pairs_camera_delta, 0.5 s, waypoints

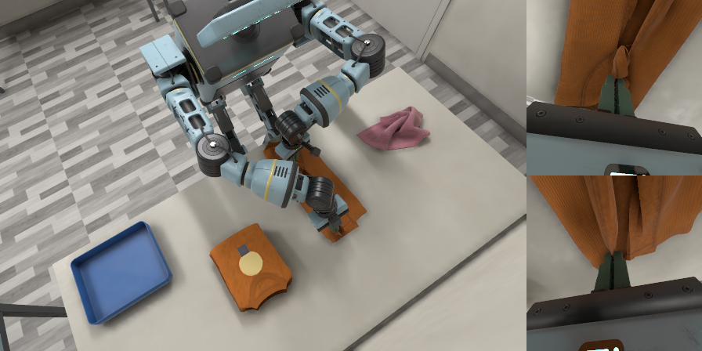R 227 166 980, 36 57 74, 83 -56 3, 2. L 107 -61 1070, 13 38 91, -74 65 -17, 3. Base. Camera 999, -7 -43 -90

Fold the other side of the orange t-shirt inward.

R: position x=-2 y=+5 z=+7 rotation rx=+0.9 ry=+0.5 rz=-0.3 grip=+1 | L: position x=-1 y=+7 z=+14 rotation rx=+0.7 ry=+0.4 rz=-2.3 grip=-1 | base forward=+0 left=+0 turn_left=+0.0
